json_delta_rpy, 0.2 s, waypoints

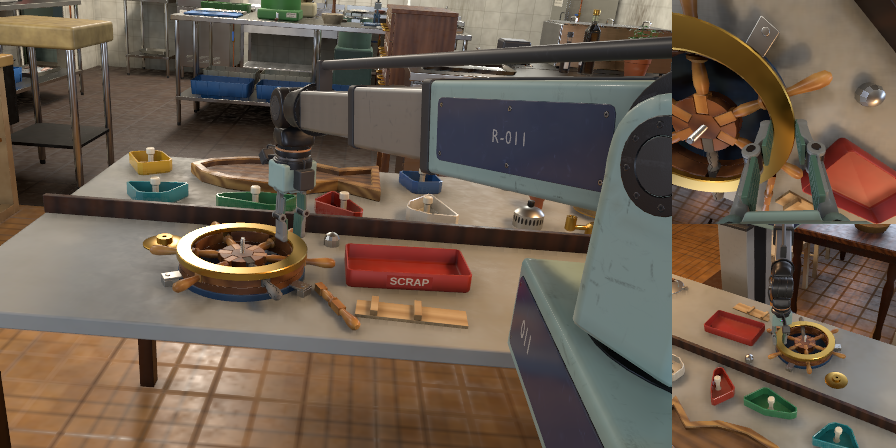R 426 -701 62, -1 0 -100, -74 -67 0, 26. Base. Camera 288 393 500, 5 -93 -36, -100 -7 7

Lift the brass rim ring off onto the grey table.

{"arm": {"position": {"x": 0.0, "y": 0.0, "z": 15.0}, "rotation": {"roll": -0.3, "pitch": -0.3, "yaw": 0.1}, "grip": 0.10}, "base": {"forward": -0.5, "left": 0.0, "turn_left": 0.0}}
